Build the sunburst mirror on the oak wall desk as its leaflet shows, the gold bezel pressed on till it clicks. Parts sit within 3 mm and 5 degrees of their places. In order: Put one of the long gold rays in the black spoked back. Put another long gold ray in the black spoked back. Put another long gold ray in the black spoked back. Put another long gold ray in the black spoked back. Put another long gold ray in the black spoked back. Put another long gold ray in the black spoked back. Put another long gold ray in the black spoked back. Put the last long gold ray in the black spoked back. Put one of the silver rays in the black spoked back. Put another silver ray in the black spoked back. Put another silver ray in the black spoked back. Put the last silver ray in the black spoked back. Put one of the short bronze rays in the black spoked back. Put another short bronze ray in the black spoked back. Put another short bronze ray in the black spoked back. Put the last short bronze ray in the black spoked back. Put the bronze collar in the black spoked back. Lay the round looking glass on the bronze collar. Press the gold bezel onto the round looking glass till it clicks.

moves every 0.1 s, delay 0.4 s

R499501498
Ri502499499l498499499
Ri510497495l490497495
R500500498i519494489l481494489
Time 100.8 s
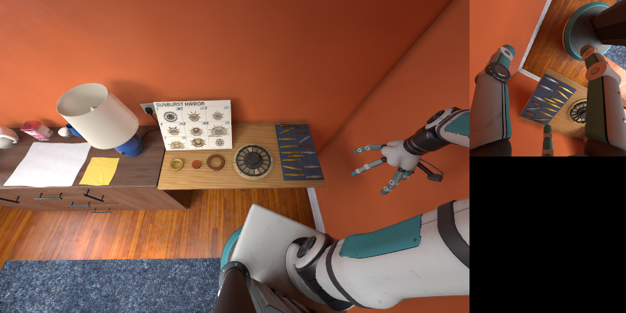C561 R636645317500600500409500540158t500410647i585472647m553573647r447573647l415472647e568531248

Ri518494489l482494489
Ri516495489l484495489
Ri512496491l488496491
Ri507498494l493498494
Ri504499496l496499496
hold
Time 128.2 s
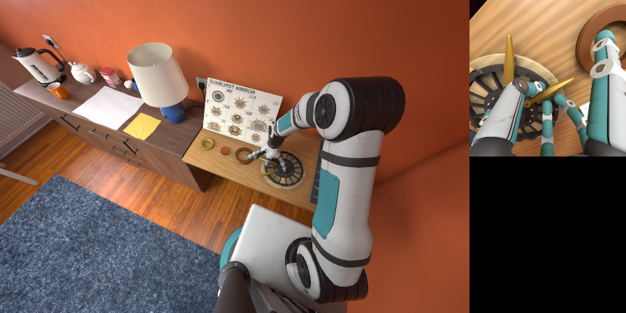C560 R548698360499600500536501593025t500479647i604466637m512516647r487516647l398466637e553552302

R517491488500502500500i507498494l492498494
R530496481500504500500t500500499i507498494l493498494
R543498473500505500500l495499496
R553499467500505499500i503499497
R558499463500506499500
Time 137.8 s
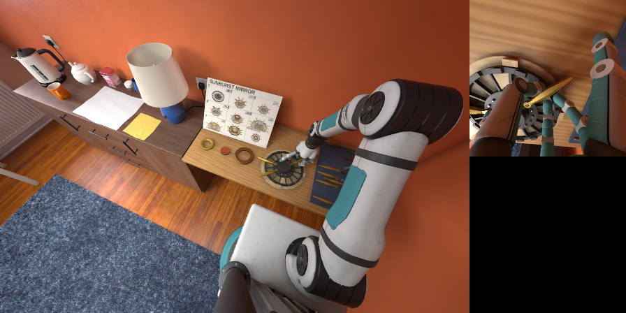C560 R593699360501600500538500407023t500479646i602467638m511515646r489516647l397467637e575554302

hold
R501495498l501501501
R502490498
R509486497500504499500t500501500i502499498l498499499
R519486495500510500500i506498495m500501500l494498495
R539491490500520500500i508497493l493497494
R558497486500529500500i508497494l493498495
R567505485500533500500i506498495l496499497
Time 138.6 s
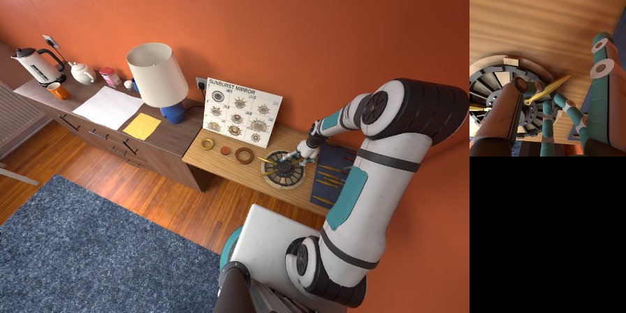C560 R593697360501600500538500407025t500479646i602467638m512516647r488516647l398467638e575552300

R565511485500533500500l497499497
R549512487500526500500l498499498
R531509491500516500500i501500499
R514504496500507499500
hold
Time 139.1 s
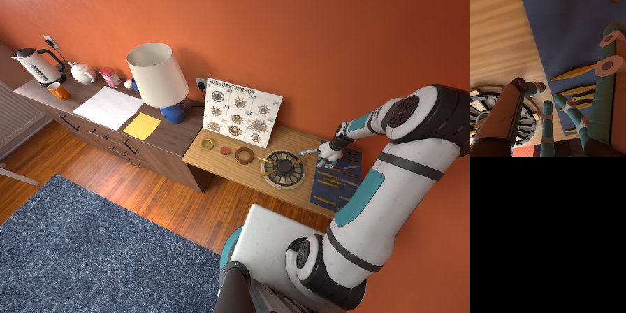C560 R621695354500600500490500401025t500480646i611464630m512516647r488516647l390464631e586553297

hold
hold
R500500499
hold
hold
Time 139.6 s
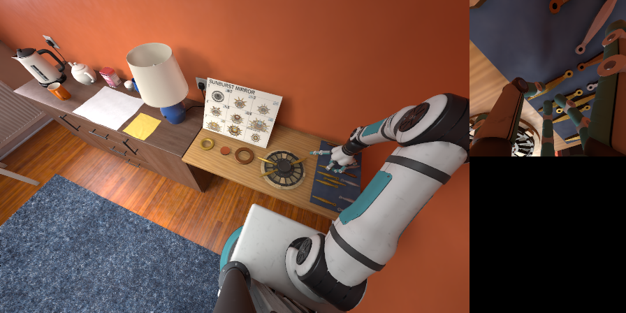C560 R632698351500600499469500405025t500480646i613464629m512516647r488516647l387463629e595558297

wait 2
R500503499501501500500
R500507499
R500509499
R500509499
R500508499
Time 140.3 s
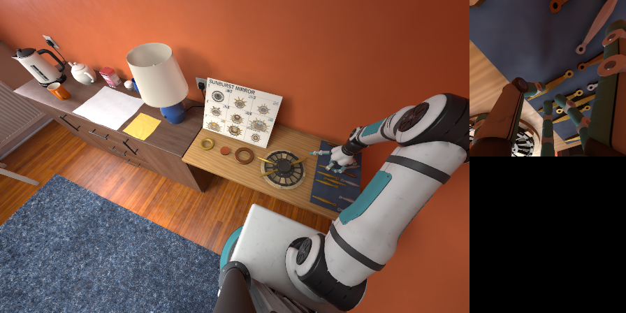C560 R632699351501600500469500405025t500480646i613464629m512516647r488516647l387463629e595558297

R500505499
R499502499
hold
hold
hold
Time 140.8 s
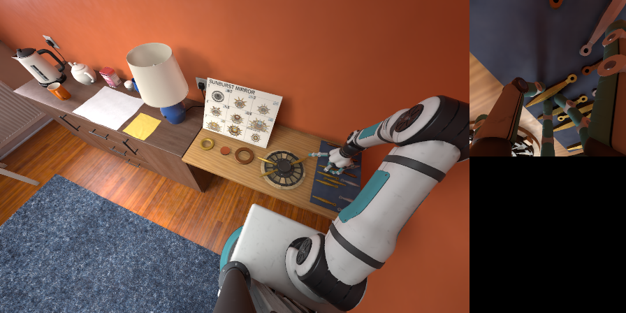C560 R632704351500600500468500405025t500480646i613464629m512516647r488516647l387463629e596560299

Rt500503500m498497500r502497500
Rt500504500m497496500r502496500
Rt500504500r503496500
Rr501497500
Rt500503498i498501502m498497498r502496498l502501502
Ri495501504r502496498l506502505
Rt500503499i494502505
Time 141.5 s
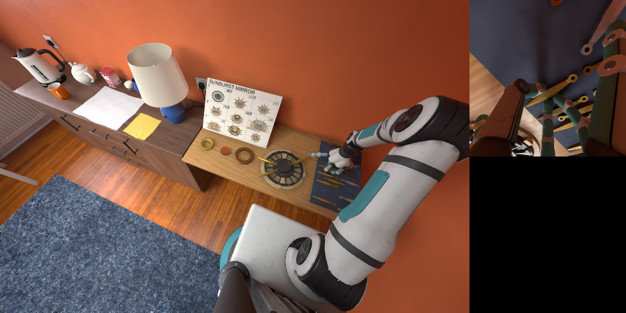C560 R632704351500600500469500405020t500483646i613464629m510514647r490515647l387463629e596561299

Ri494502505l506502505
Ri496501504l505501504
Ri496501503l504501504
Ri496501503l504501503
R501496499i499500501
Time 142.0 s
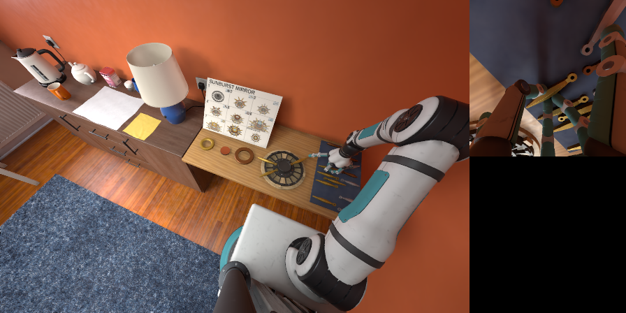C560 R632704351500600500469500405016t500484646i608465633m509512646r491513646l392465633e596561299

R501489499i498501501l499500499
R500480498i499501501r502498499l501500500
R499473498i500500499
R496476498500496501500t500503498i499500500r501499499
R491488496500489501500
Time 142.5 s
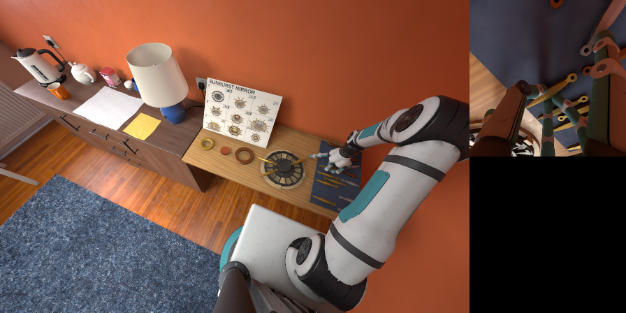C560 R632703351500600500468500405015t500484646i604466637m509513646r491513646l398467638e596560299

R484497492500479500500
R475499488500468500500
R466499485500459500500
R461499482500453500500
R460499481500450501500
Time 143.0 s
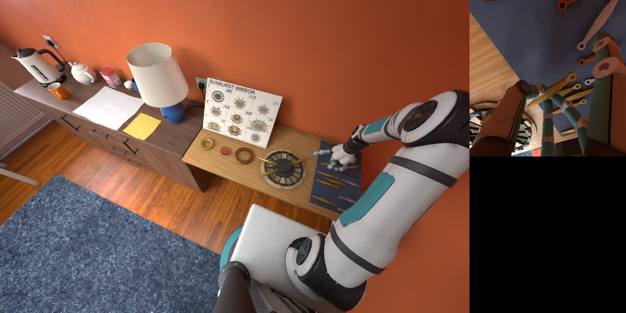C560 R630693350500600500476500403015t500485646i602467638m509512646r491513646l399467638e592554294

R459499482500449501500
R459499482500448500500
R459499481500448500500
R460500481500449501500
R461500482500451501500
